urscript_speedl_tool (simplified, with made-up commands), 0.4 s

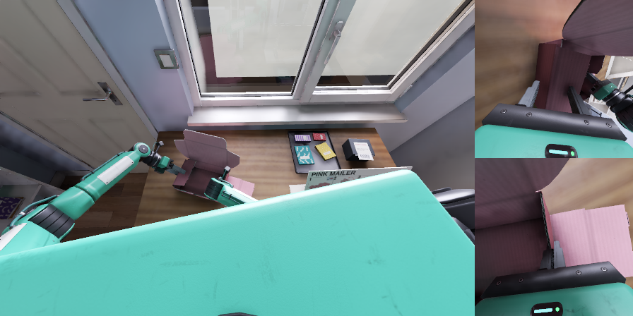R -67 847 313, 11 91 39, 96 0 -27, 2. L -297 785 366, 64 77 -10, 74 -64 -22, 60. Base. Head -12 60. Camera 865, 0 87 50, 100 0 0

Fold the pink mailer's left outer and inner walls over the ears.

right: speedl(in_tool([0.000, 0.000, 0.000, 0.00, 0.00, 0.00]), a=5)
right: rq_move(255)
left: speedl(in_tool([-0.004, 0.015, 0.070, 0.72, 0.09, 0.08]), a=5)
left: rq_move(126)
set_base([0.000, 0.000, 0.000])
set_head([0.00, 0.00])
